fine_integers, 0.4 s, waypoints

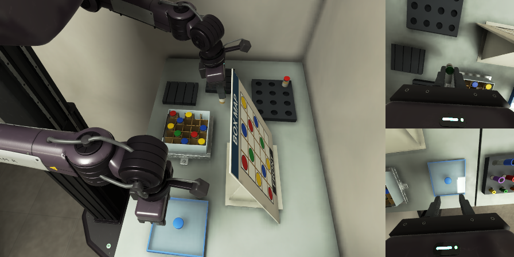R 275 -228 142, -1 0 -100, -1 -100 0, 46. L 388 155 117, 21 1 -98, 7 -100 0, 19. Base. Camera 392 -420 708, -11 58 -80, 99 11 -5
27543,-22821,14221,-31379,123,82,4588,38793,15489,11654,-31164,-1094,-3279,1945,0,0,0

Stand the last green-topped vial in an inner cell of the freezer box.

27577,-22808,14215,-31377,121,78,4588,31015,7952,11444,-31265,121,-3194,1545,-21,13,0
